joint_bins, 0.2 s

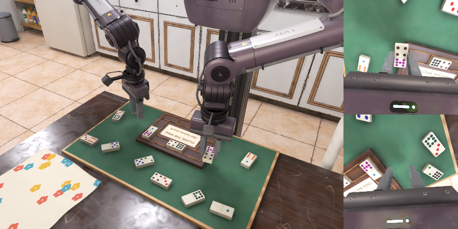R joints 74 46 -100 113 -74 -19 1, 376 -164 832, 0 0 -100, -44 -90 0, 37. L joints 81 35 -107 101 -70 -11 -14, 426 133 831, 0 0 -100, 18 -98 0, 27. Torso joints 758. Base. Camera 947 323 1354, -69 -42 -58, -52 85 0

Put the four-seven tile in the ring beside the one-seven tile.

120 138 136 128 126 126 191 85 128 127 129 128 127 128 132 0 128 128 128 128
